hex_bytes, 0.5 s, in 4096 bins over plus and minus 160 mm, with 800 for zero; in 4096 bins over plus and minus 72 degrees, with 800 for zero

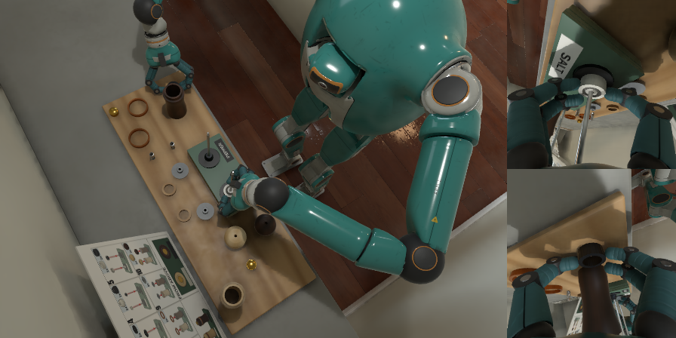R -139 991 591, 21 87 -44, 97 -13 21, 33, tips 0 -25 130, 12 25 131, -12 25 131. L 22 960 291, -35 88 31, -46 12 -88, 28, tips 0 25 130, 12 -22 131, -12 -18 130. Base. Camera 1010, 8 94 34, 100 -9 0

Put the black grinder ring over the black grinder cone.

800800800800800800E358008267D78008377E680082B7F2800800800800800800AAD80086080580077F803800766805800800800
